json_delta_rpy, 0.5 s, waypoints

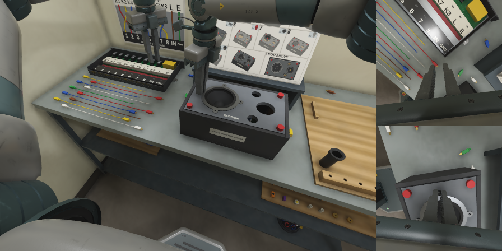R 594 152 947, -1 0 -100, 95 -30 0, 8. L 684 379 979, 0 0 -100, 84 -54 0, 20. Base. Camera 128 29 1322, 60 22 -77, 34 -94 0

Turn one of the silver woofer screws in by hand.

{"right": {"position": {"x": -0.3, "y": 0.3, "z": 0.1}, "rotation": {"roll": 0.0, "pitch": -0.3, "yaw": -68.6}, "grip": 0.00}, "left": {"position": {"x": 0.2, "y": 1.0, "z": -0.4}}, "base": {"forward": 0.0, "left": 0.1, "turn_left": 0.0}}
